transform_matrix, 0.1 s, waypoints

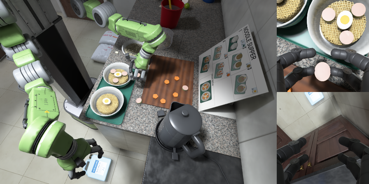R 534 -424 914, 16 -5 -99, 28 96 0, 59, tips 18 -38 147, 18 37 147, -18 37 147, -18 -37 147. L 484 23 879, -27 -28 -92, -57 82 -8, 23, tips 18 20 131, 18 -19 131, -18 -21 132, -18 21 131. Base. Camera 714 -385 1488, -23 46 -86, 89 45 1
right matrix: -0.947 0.276 0.164 0.534 0.272 0.961 -0.047 -0.424 -0.170 0.000 -0.985 0.914; gripper: 0.059; thumb: 0.018 -0.038 0.147; index: 0.018 0.037 0.147; middle: -0.018 0.037 0.147; ring: -0.018 -0.037 0.147
left matrix: -0.774 -0.571 -0.272 0.484 -0.502 0.816 -0.284 0.023 0.385 -0.084 -0.919 0.879; gripper: 0.023; thumb: 0.018 0.020 0.131; index: 0.018 -0.019 0.131; middle: -0.018 -0.021 0.132; ring: -0.018 0.021 0.131
base: 0.000 0.000 0.000

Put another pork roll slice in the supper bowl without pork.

right matrix: -0.948 0.274 0.163 0.534 0.270 0.962 -0.049 -0.424 -0.170 -0.002 -0.985 0.914; gripper: 0.060; index: 0.018 0.038 0.147; middle: -0.018 0.038 0.147; ring: -0.018 -0.038 0.147
left matrix: -0.758 -0.589 -0.280 0.466 -0.521 0.805 -0.284 -0.052 0.393 -0.069 -0.917 0.889; index: 0.018 -0.020 0.131; middle: -0.018 -0.019 0.131; ring: -0.018 0.020 0.131
